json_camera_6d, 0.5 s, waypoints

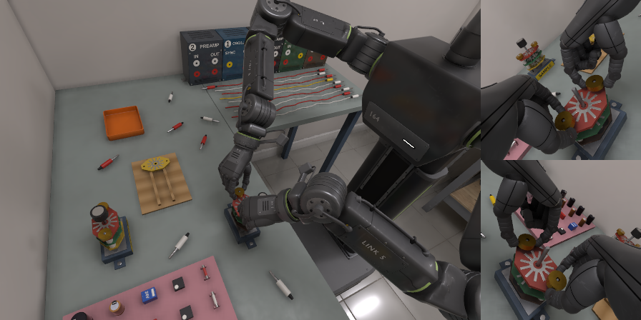R -2 79 622, 6 79 61, -64 50 -58, 12, tips 13 23 103, 14 59 105, 5 37 61, -8 33 55, -17 33 49. L 28 129 579, -12 48 87, 99 9 9, 11, tips 14 -23 103, 13 -58 104, 5 -36 62, -8 -34 55, -18 -33 49. Base. Camera 619, 9 -67 -73
{"right": {"position": [-0.002, 0.079, 0.622], "rotation": [0.763, 0.354, -0.542, -0.644, 0.499, -0.581], "gripper": 0.012, "thumb": [0.013, 0.023, 0.103], "index": [0.014, 0.059, 0.105], "middle": [0.005, 0.037, 0.061], "ring": [-0.008, 0.033, 0.055], "little": [-0.017, 0.033, 0.049]}, "left": {"position": [0.028, 0.129, 0.579], "rotation": [0.034, -0.874, 0.485, 0.992, 0.089, 0.092], "gripper": 0.011, "thumb": [0.014, -0.023, 0.103], "index": [0.013, -0.058, 0.104], "middle": [0.005, -0.036, 0.062], "ring": [-0.008, -0.034, 0.055], "little": [-0.018, -0.033, 0.049]}, "base": [0.000, 0.000, 0.000]}

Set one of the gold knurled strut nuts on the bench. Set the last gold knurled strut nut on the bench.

{"right": {"position": [-0.003, 0.077, 0.619], "rotation": [0.760, 0.347, -0.550, -0.644, 0.521, -0.561], "gripper": 0.022, "thumb": [0.013, 0.016, 0.105], "index": [0.012, 0.062, 0.105], "middle": [0.005, 0.037, 0.062], "ring": [-0.008, 0.034, 0.056], "little": [-0.017, 0.033, 0.050]}, "left": {"position": [0.028, 0.127, 0.577], "rotation": [0.030, -0.878, 0.478, 0.995, 0.070, 0.067], "gripper": 0.022, "thumb": [0.012, -0.016, 0.105], "index": [0.013, -0.062, 0.105], "middle": [0.005, -0.037, 0.063], "ring": [-0.008, -0.034, 0.055], "little": [-0.018, -0.033, 0.050]}, "base": [0.000, 0.000, 0.000]}
